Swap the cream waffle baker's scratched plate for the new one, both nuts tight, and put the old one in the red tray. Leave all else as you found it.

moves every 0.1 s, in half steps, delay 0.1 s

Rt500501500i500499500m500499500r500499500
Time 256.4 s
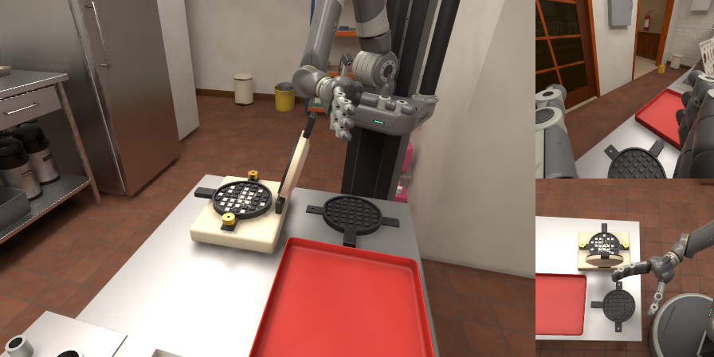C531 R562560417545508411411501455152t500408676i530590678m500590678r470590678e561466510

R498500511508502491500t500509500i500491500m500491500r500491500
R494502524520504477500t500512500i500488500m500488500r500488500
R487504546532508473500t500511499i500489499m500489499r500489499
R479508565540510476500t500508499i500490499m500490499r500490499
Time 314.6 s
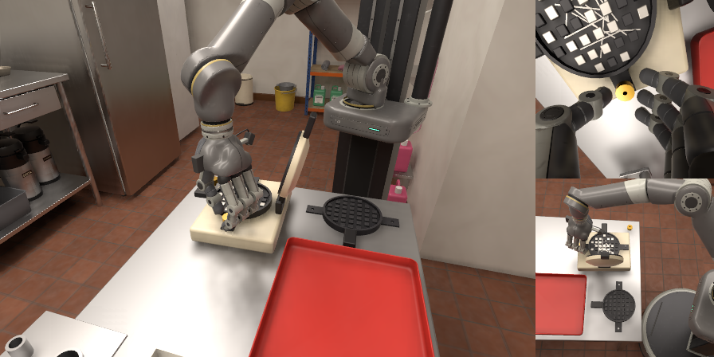C531 R478602385503600496565495424033t500471675i530527678m500527678r470527678e519495468

R502498501498596499500
R502500501498596499500
R500500500500596500500
R500500500500598500500
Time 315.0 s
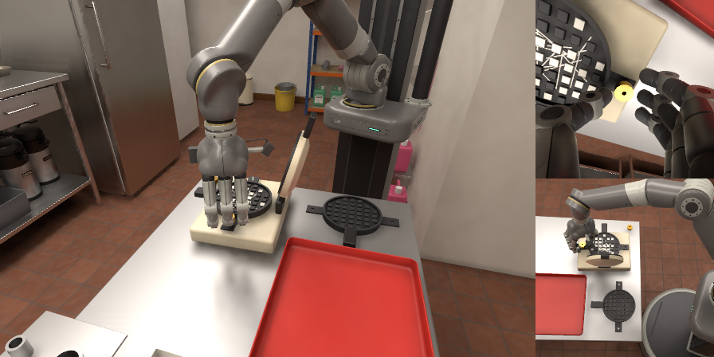C531 R478602385500600495495495400033t500471675i530527678m500527678r470527678e525492465

R500500500500598500500
R502500501500596500500
R501500498500598500500
R501500498500600500500
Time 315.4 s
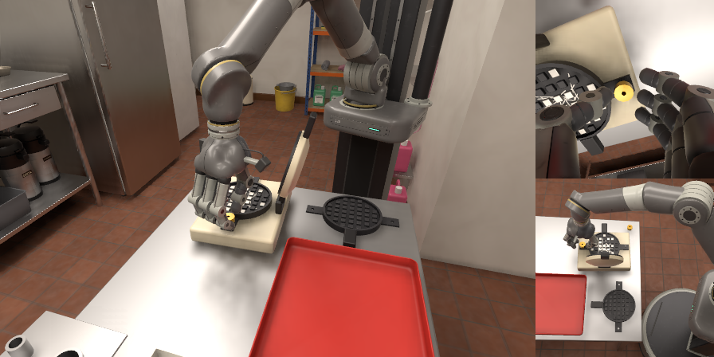C531 R478602385496600497421495439033t500471675i530527678m500527678r470527678e531490460

R500500500500602500500
R500500500500604500500
R500500500502604501500
R500500500502606501500
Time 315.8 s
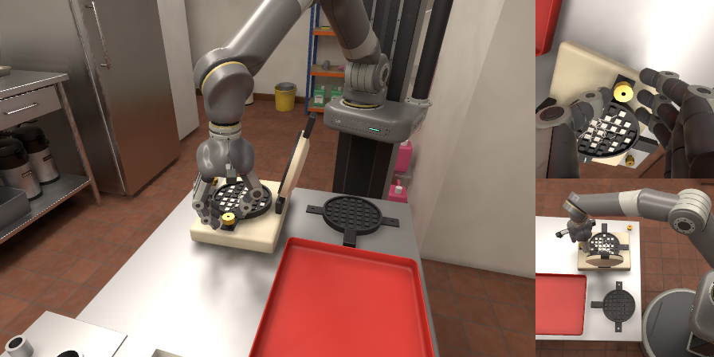C531 R478602385495600500400495504033t500471675i530527678m500527678r470527678e537491454

R501500498499608502500
R500500500499608502500
R500500500500610500500e513512477
R498500499500612500500
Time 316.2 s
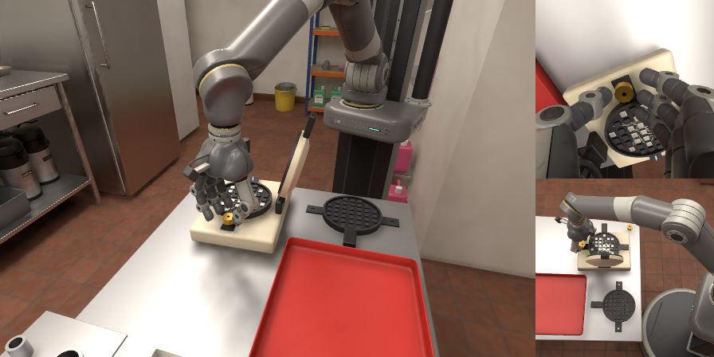C531 R478602385496600504437495577033t500471675i530527678m500527678r470527678e541494449

R497504500500612500500
R500508497500610500500
R500510497500588500500t500504500i500496500m500495500r500496500
R498506499500544500500
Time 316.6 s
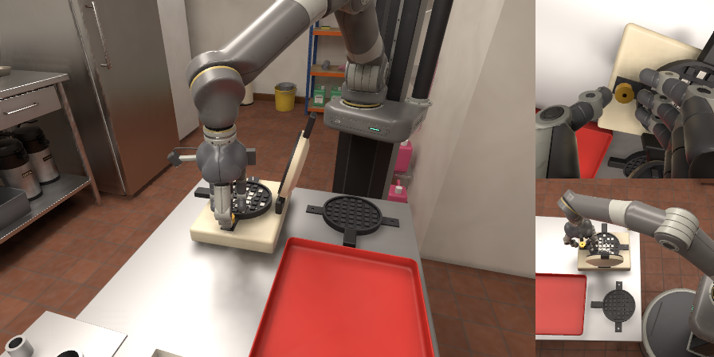C531 R478604385501600505516495599033t500471675i530527678m500527678r470527678e544497443

Ri500496500m500495500r500496500
Rt500504500i500496500m500501499r500496500
R500500500t500499500i500501500m500499499r500501500
Rt500502500i500499500m500497500r500500499
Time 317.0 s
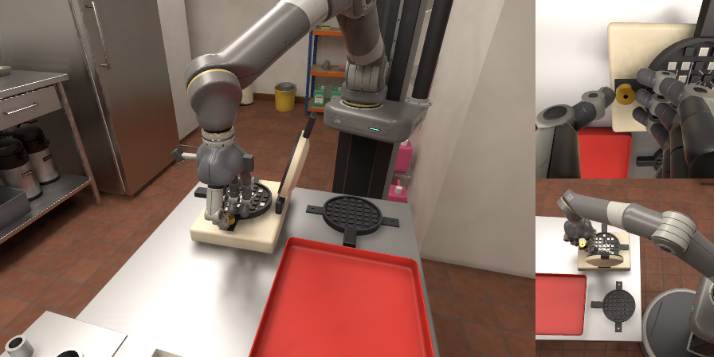C531 R478604385501600505527495596026t500475675i530523678m500525678r470523678e544498443

Rt500504498i500499499m500495499r500499499
Rt500506498i500497499m500495499r500497499
Rt500506498i500497499m500495499r500497500
Rt500505499
Rm500494499
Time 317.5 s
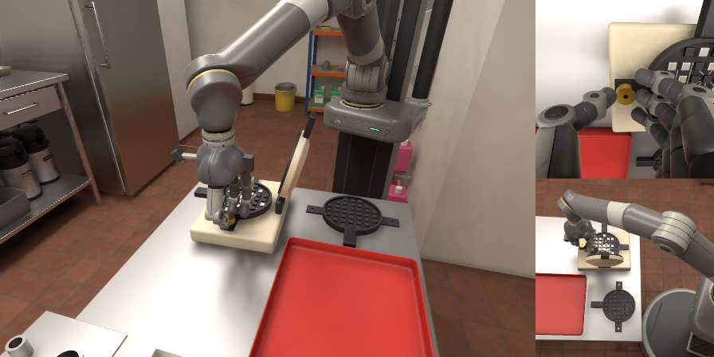C531 R478604385501600505527495596023t500477675i530520677m500524678r470520677e544498443

Ri500499500r500499500
Rt500505499i500499500m500493498r500499500
hold
Ri500499500r500499500
R500500500500480500500i500499500m500493498
R501500498500434500500r500499500
R503500500500400500500
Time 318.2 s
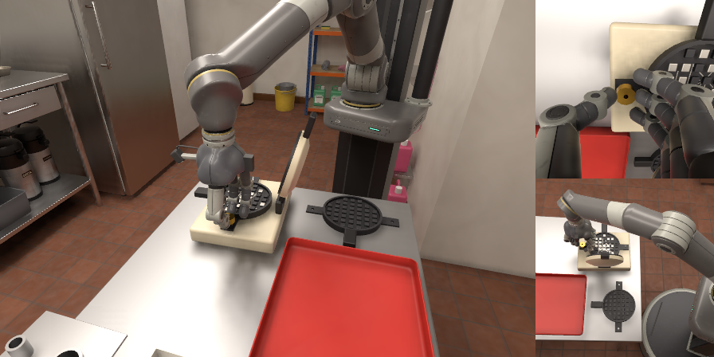C531 R478604384501600505513495599023t500478675i530518677m500524678r470518677e543497444

R503500500500390500500
R502500501500390500500
R502500501500390500500e479484530
R503500502500390500500
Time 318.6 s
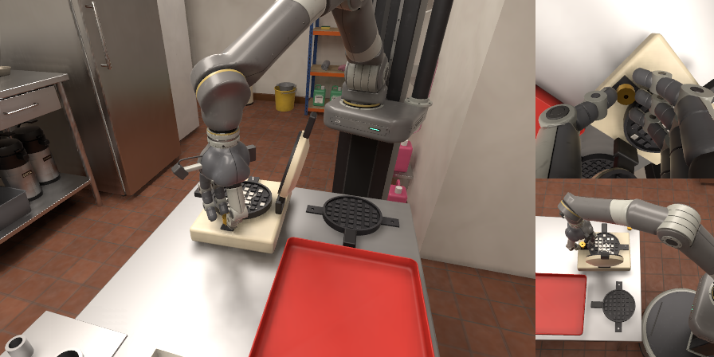C531 R478604384496600504435495575023t500478675i530518677m500524678r470518677e540493450

R500500503500394500500
R500500503500396500500
R500500503500396500500
R499500504500396500500
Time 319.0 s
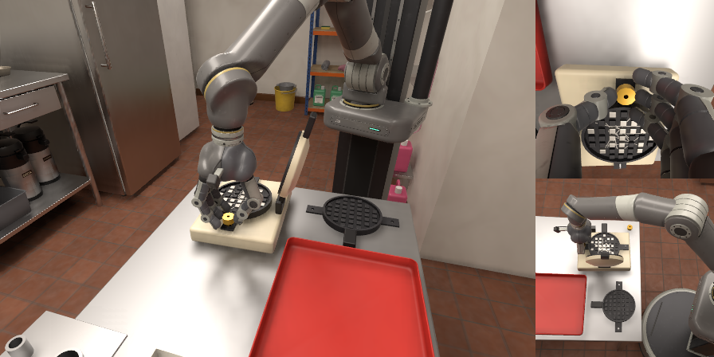C531 R478604385494600500400494502023t500478675i530518677m500524678r470518677e536491456

R498500503501398498500
R498500503501400498500
R498500503500400500500
R498500503500400500500
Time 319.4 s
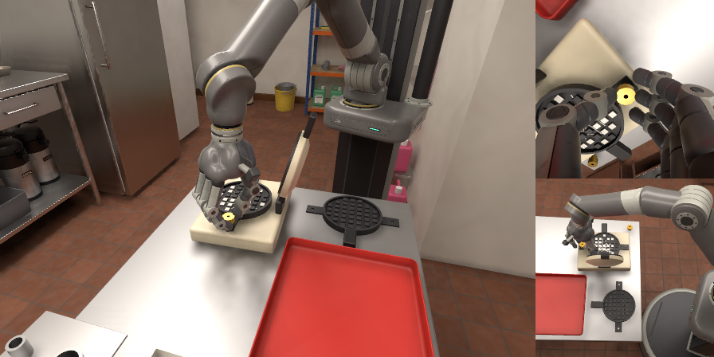C531 R478604385496600497428495430023t500478675i530518677m500524678r470518677e530490462

R496502502501402498500e465512526
R496502502501404498500
R496500502500404500500
R496500499500404500500
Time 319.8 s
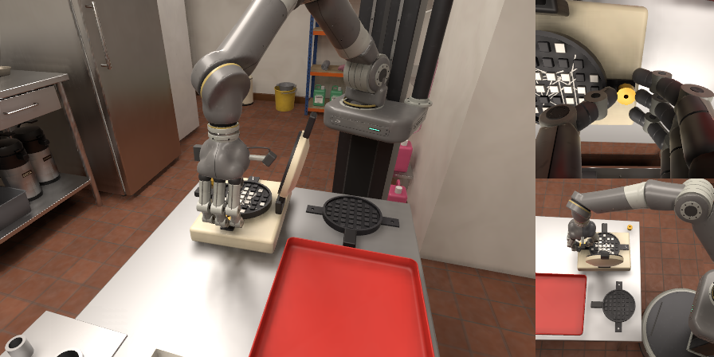C531 R478604386500600495506495400022t500478675i530518677m500524678r470518677e523492467

R496502499500404500500
R496502499500404500500t500505498i500499500m500491498r500499500
R497500498500404500500
R497500498501404498500
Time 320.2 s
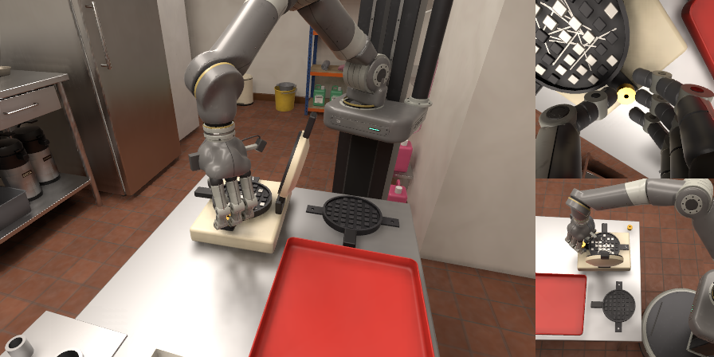C531 R477604386503600496565495425023t500478675i530518677m500524679r470518677e518496469

R497502498500406500500
R498502496500406500500
R500502497502404501500e470530509
R500502497502402501500e450548525
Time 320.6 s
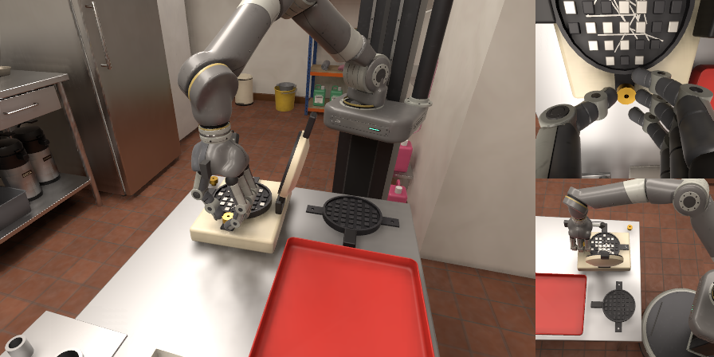C531 R477604385505600499599495488023t500478675i530517677m500524679r470517677e512502470

R501502498500398500500e441560530
R501502498500410500500t500503499m500494498e450558525
R501502498500450500500t500501500m500499500
Rt500499500i500501500m500501500r500501500
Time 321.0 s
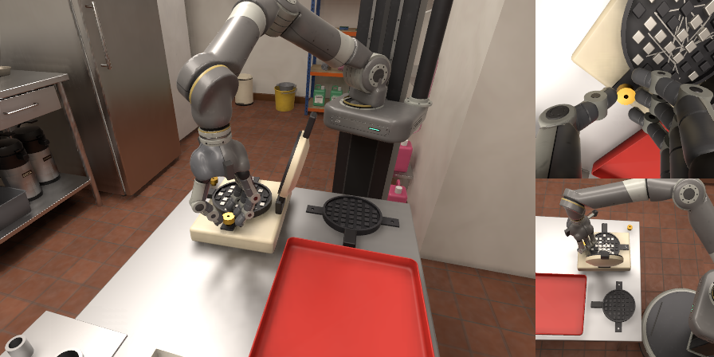C531 R477604385504600502583495556023t500478675i530517677m500524679r470517677e503512475

Rt500498500i500503500m500502500r500503500
Rt500496500i500504500m500504500r500504500
Rt500496500i500505500m500504500r500505500
Ri500505500r500506500
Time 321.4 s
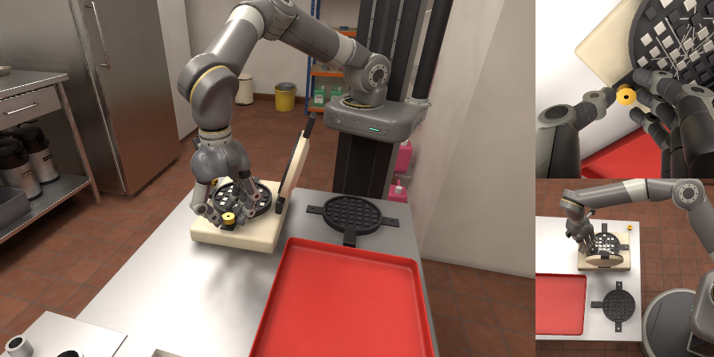C531 R477604385504600503583495556029t500475675i530520677m500527679r470520677e503512475

Rt500497501i500505501m500500499r500505501
Ri500504501r500504501
Rt500498500i500503501r500503501
R502498501500514500500m500499500
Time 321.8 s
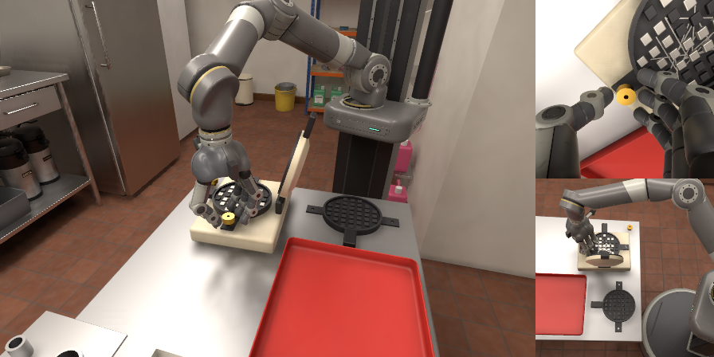C531 R477604385504600503583495556033t500472676i530525678m500528678r470525678e503512475

R502492501500554500500t500499500e527464488
R502488501500590500500e554436474
R503490500500600500500i500501500e564436467
R500496503500598500500e554452474
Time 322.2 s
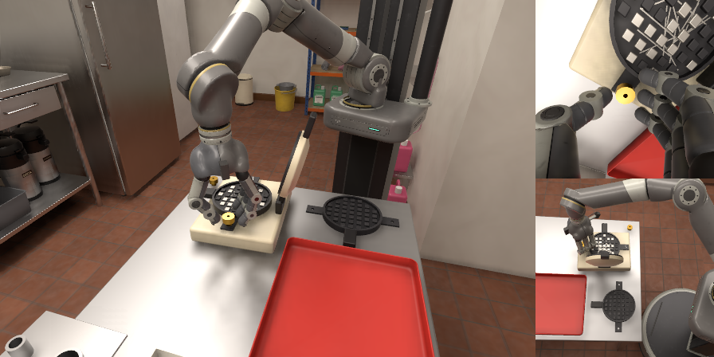C531 R478602385505600501599495511033t500471676i530527678m500527678r470527678e512501470

R499498502500598500500
R500498500500596500500
R500500500500596500500
R500500500499596502500
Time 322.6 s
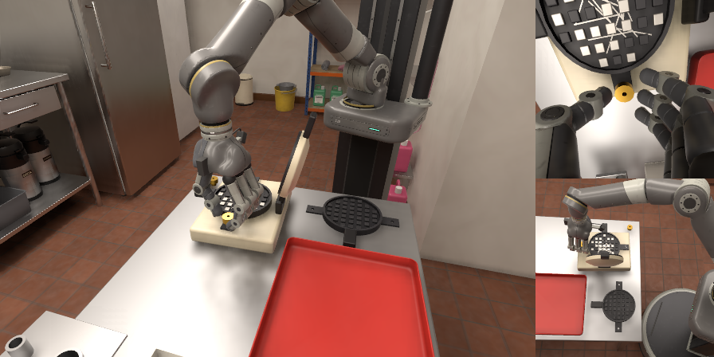C531 R478602385504600497579495440033t500471676i530527678m500527678r470527678e519496468

R502500501499596502500
R502498501500598500500
R500500500500598500500
R500500500500596500500
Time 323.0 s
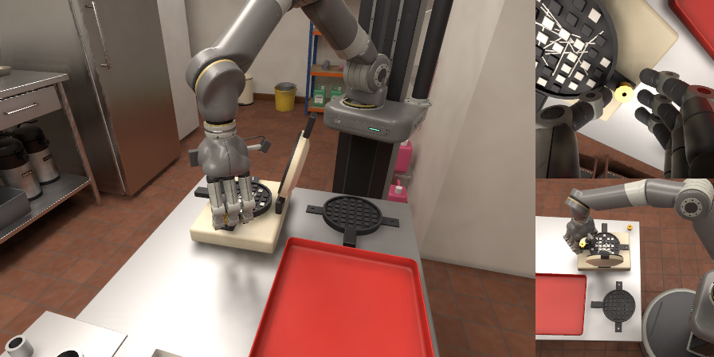C531 R478602385500600495507495400033t500471676i530527678m500527678r470527678e524492465

R502500501498596499500
R500498500500598500500
R500498500500600500500
R501500498499600502500
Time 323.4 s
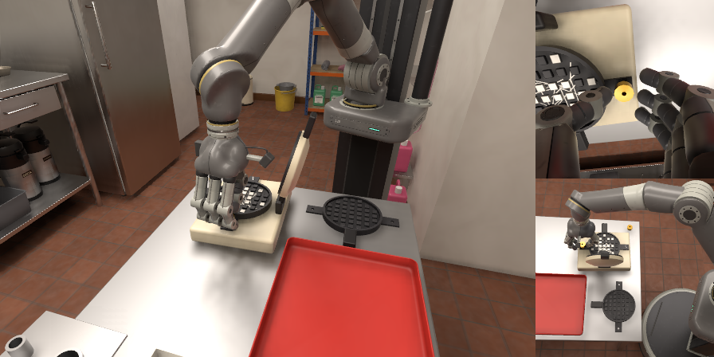C531 R478602385497600496436495424033t500471676i530527678m500527678r470527678e531490461

R502500501500600500500
R500500500500602500500
R500500497500604500500
R501500498500606500500
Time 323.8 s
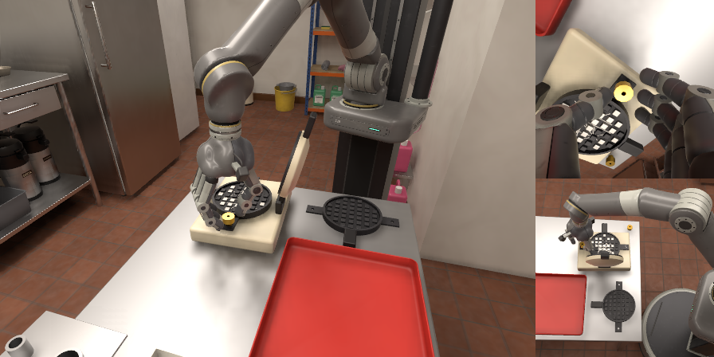C531 R478602385495600499402495482033t500471676i530527678m500527678r470527678e537491455

R500500500500606500500e519508476
R500500500500606500500
R500500500500608500500
R500502500502610501500
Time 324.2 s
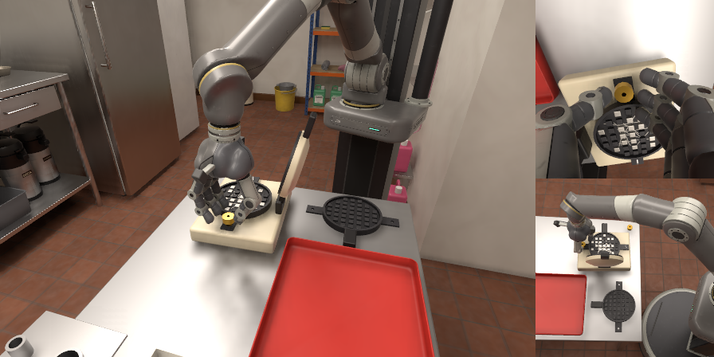C531 R478602385496600503421496561033t500471676i530527678m500527678r470527678e541493449

R501508498502610501500
R500512497499602502500t500504500i500496500m500495500r500496500
R500508497499562502500t500505500r500495500
R500502500500520500500t500505500i500496500m500495500
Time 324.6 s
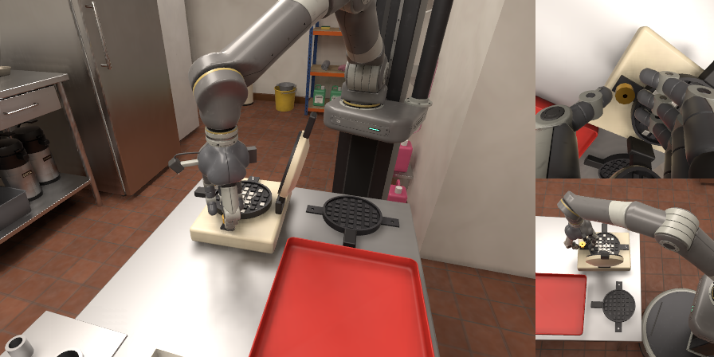C531 R478604385499600505487495599029t500472676i530526678m500525678r470525678e544497444

Rt500504500i500495500m500499500r500496500
Rt500501499i500499500m500498499r500500499
Rt500503498m500496498r500499499
Rt500506498i500499499m500495498r500499499
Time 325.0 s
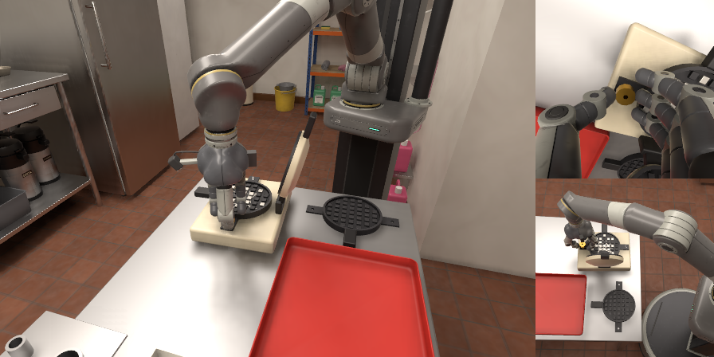C531 R478604385499600505491495599024t500476675i530522678m500524678r470521677e544497444

R500500500500500500500
Rm500495499r500498500
Ri500498500m500494499
Rr500498500
R500498500500492500500t500505499m500493499
R500500500500452500500m500493498
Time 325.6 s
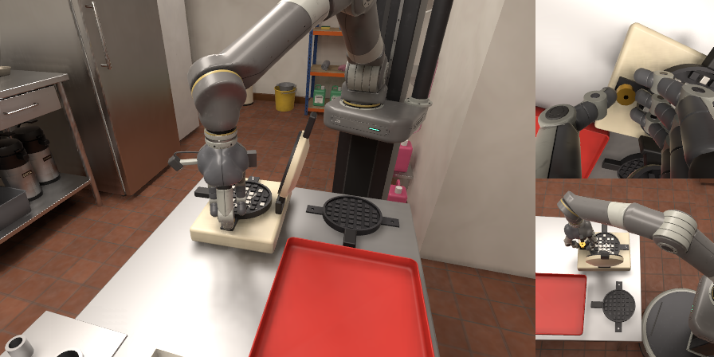C531 R478604384499600505488495599023t500477675i530520677m500524679r470519677e544497444

R503500500500410500500t500506498i500499500r500499500
R502500501500392500500m500492498r500499500
R502500501500388500500e478482531
R502498504500390500500
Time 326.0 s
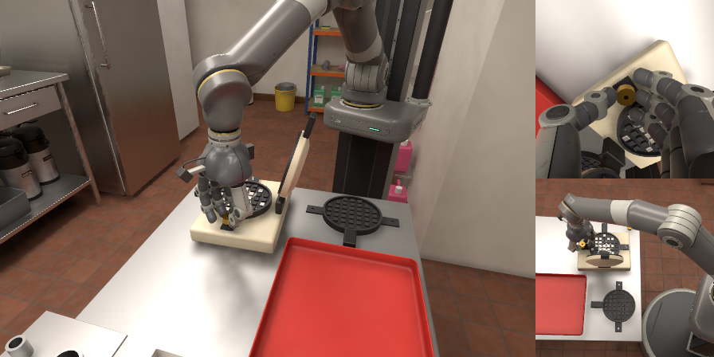C531 R478604384496600503422495563023t500478675i530519677m500524679r470518677e541493449

R500500503500394500500
R500500503500394500500
R499498504500394500500
R499500504501396498500
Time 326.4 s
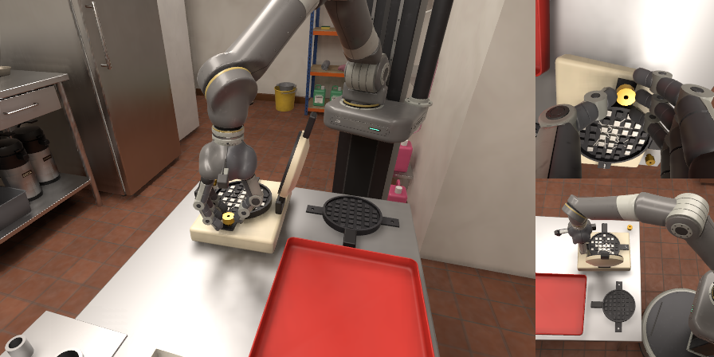C531 R478604385494600499401494485023t500478675i530519677m500524679r470518677e536490456

R498500503501398498500
R498500503500400500500
R498500503500400500500
R496500502501400498500
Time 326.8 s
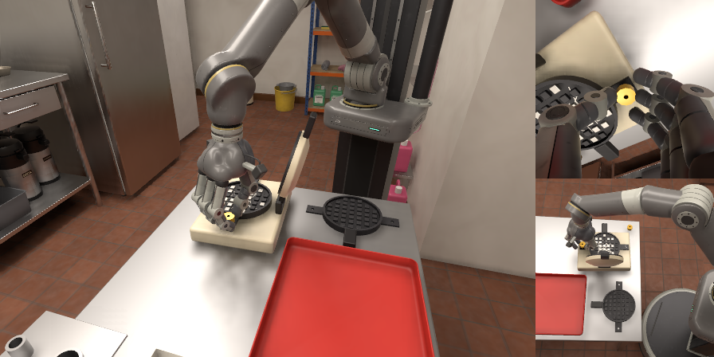C531 R478604385496600496442494419023t500478675i530519677m500524679r470518677e530490461

R496500502501402498500
R496500502500402500500
R496500499500402500500e466516521
R496500499500404500500
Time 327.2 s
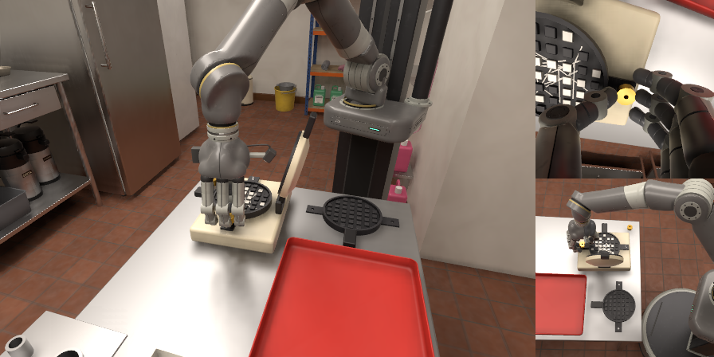C531 R478604386501600495523495403023t500478675i530519677m500524679r470518677e523493466

R496502499500404500500
R497500498500404500500
R497500498501404498500
R497500498501404498500
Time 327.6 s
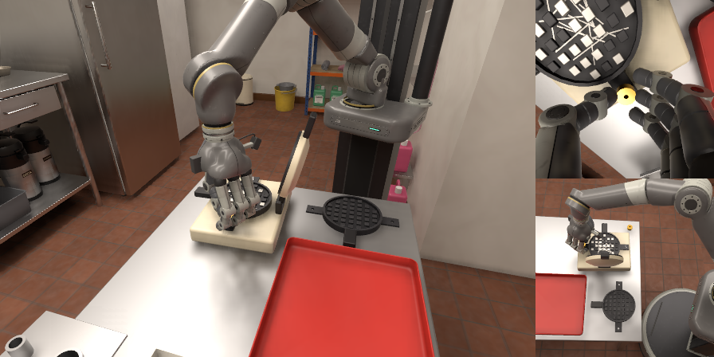C531 R477604385504600497578495437023t500478675i530519677m500524679r470518677e518497468

R498500496500404500500
R500500497500402500500
R500502497502402501500e473528509
R502502497502400501500e451546523
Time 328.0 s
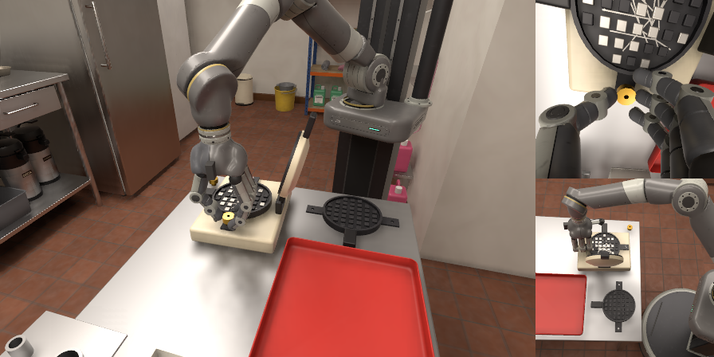C531 R477604385505600500600495508023t500478675i530519677m500524679r470518677e513502469

R502502497500400500500t500504499e444556530
R501500498500432500500t500502500m500497499e461542520
R500500500500474500500t500499500m500501500
Rt500498500i500502500m500502500r500502500
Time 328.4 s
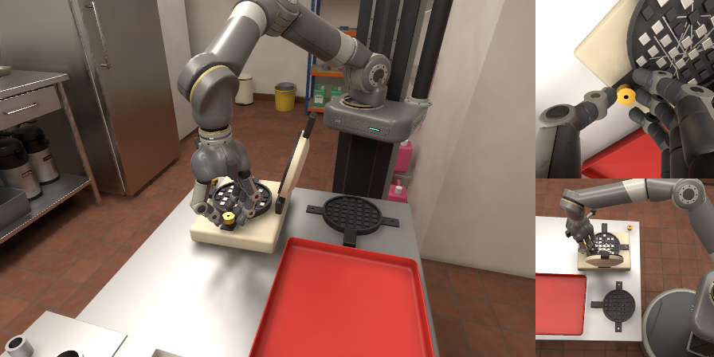C531 R477604385504600503583495556024t500477675i530519677m500525679r470518677e505510474

Rt500497500i500504500m500503500r500504500
Rt500496500i500505500m500504500r500505500
Ri500504500r500504500
Rt500497500i500504501m500501500r500505501
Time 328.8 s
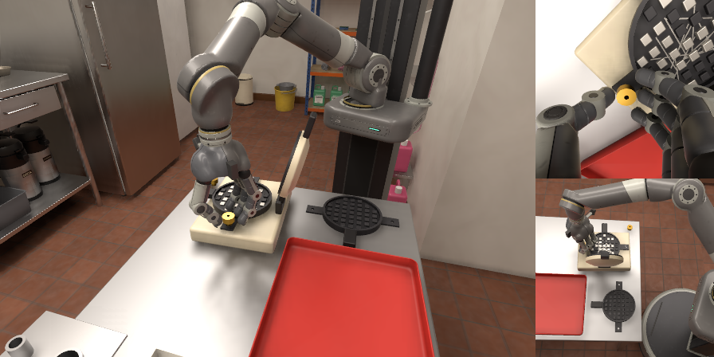C531 R477604385504600503583495555033t500473675i530524677m500529679r470523677e505510474

Ri500503501m500499499r500504501
Rt500498500i500503501
R503500500500504500500r500502500
R503496500500540500500m500499500e523474487
R503490502500584500500r500501500e553442475
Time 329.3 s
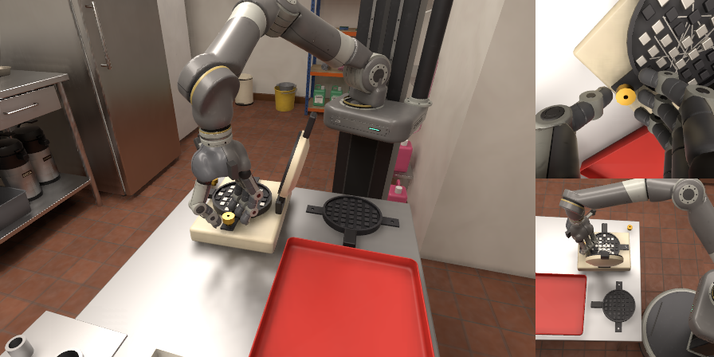C531 R477604385504600502590495544033t500471675i530526678m500528678r470526678e507507473

R502488501500600500500i500501500e555444475
R499492502500600500500
R498498503500598500500
R499500502500598500500
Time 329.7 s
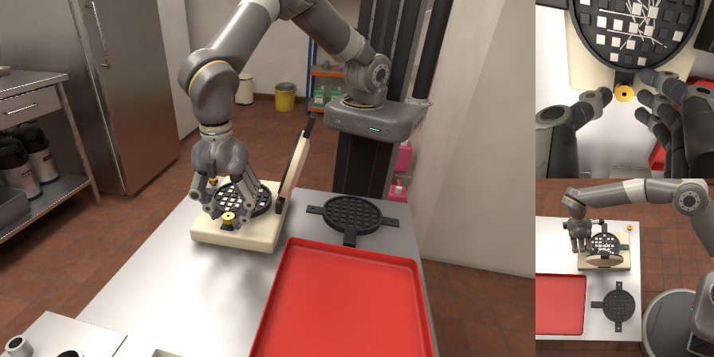C531 R478602385505600499595495468033t500471675i530527678m500527678r470527678e515499469

R502500501500596500500
R501500498499596502500
R500500500499596502500
R502498501500596500500
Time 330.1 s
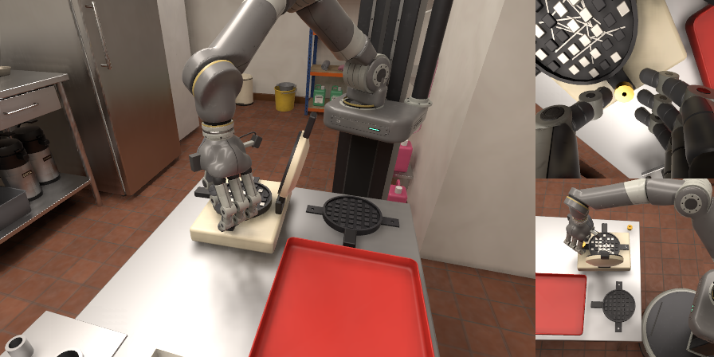C531 R478602385501600495539495408033t500471675i530527678m500527678r470527678e520495468

R502500501500598500500
R500500500500598500500
R500498500498596499500
R500500500500596500500
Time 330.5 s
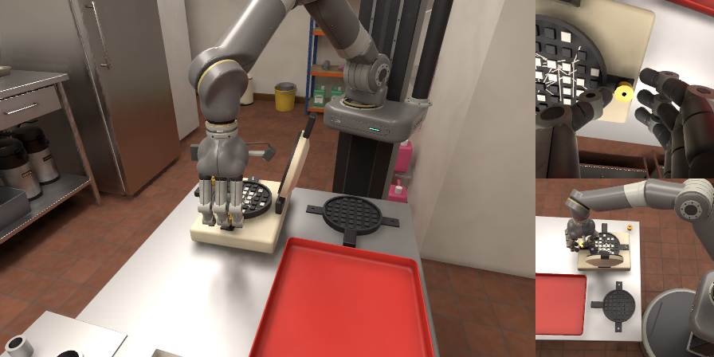C531 R478602385499600495474495404033t500471675i530527678m500527678r470527678e526492465

R500500500500596500500
R501500498499596502500e522494484
R502500501499598502500
R500500500500600500500
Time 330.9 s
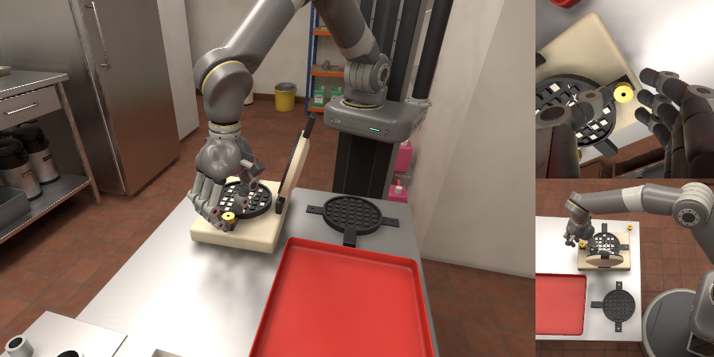C531 R478602385495600497415495448033t500471675i530527678m500527678r470527678e531490460

R501498498500604500500
R501500498500606500500
R500500500500606500500
R498500499500606500500
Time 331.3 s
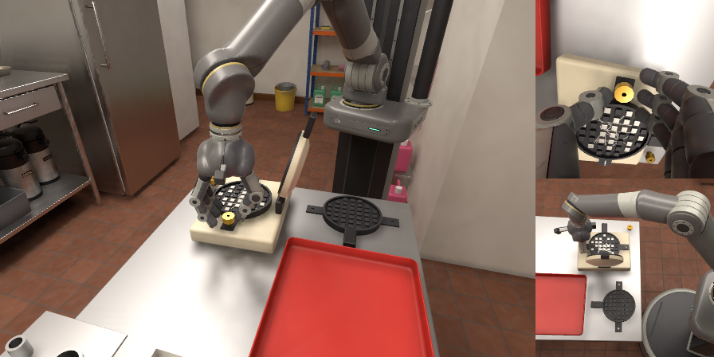C531 R478602385495600501404495527033t500471675i530527678m500527678r470527678e537491454

R500500500500606500500
R500500500500608500500
R498504499500610500500
R500510497502610501500i500499500m500499500e511518476
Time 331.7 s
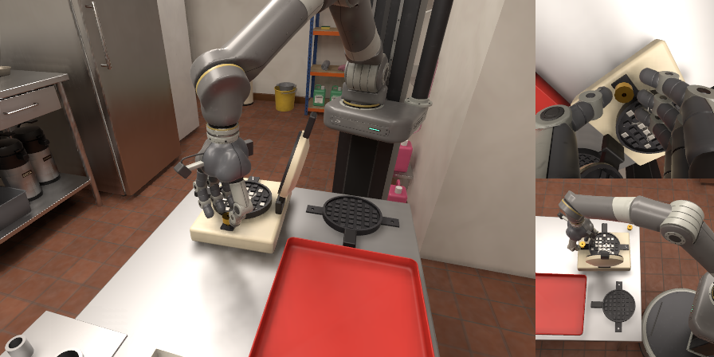C531 R478603385498600504456495590033t500471675i530527678m500527678r470527678e541494448

R500510497502582501500t500504501i500495500m500495500r500496501
R500506500500536500500
Rt500504500i500495500m500495500r500495500
Rt500501500i500499500m500499500r500499500
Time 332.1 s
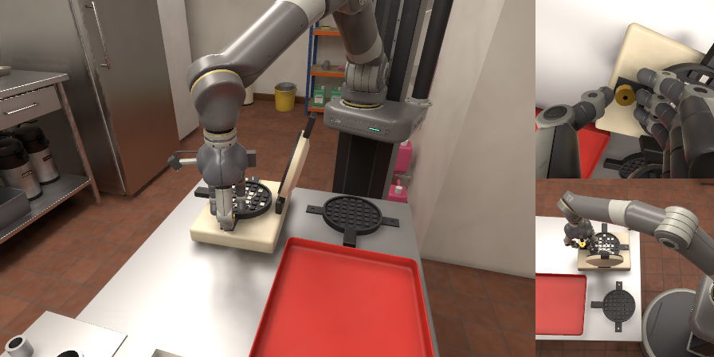C531 R478604385500600505493495600026t500474676i530522678m500524679r470523678e542496446

R501500498t500503498i500499499m500498499r500499499
Rt500506498i500498499m500496499r500498499
Rt500506498m500496498
Rt500506498i500497499m500494498r500497499
hold
Ri500498500
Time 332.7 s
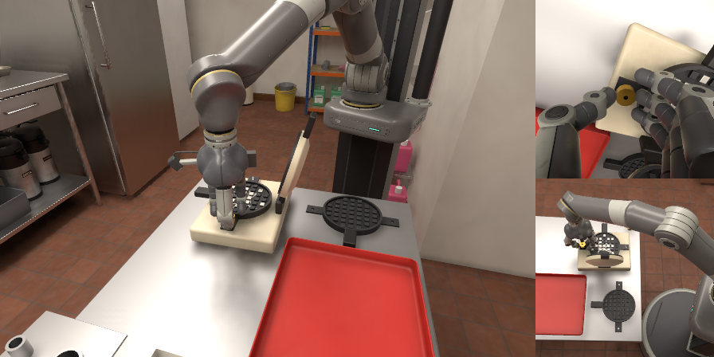C531 R478604385500600505492495600023t500477675i530518677m500524678r470520677e542496446

hold
hold
Rm500493499r500499500
Rt500505499
R502498501
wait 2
R503498500500452500500t500507498i500499500m500493498r500499500
R504498498500404500500
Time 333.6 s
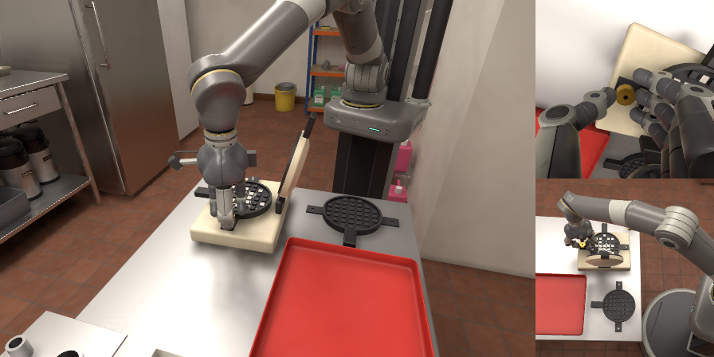C531 R478604385499600505487495599023t500477675i530518677m500524679r470519677e542496447

R504500501500388500500
R503500502500388500500i500499500m500491497
R503498502500390500500
R502498504500392500500
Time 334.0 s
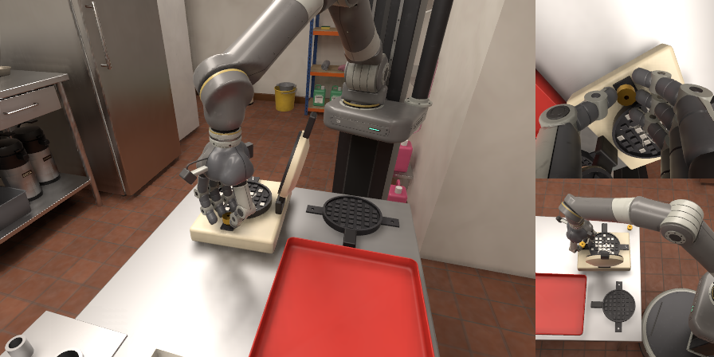C531 R478604385495600502411494546023t500478675i530517677m500524679r470518677e538492452

R502498504500394500500
R500500503500394500500
R499500504501396498500
R498498503501398498500
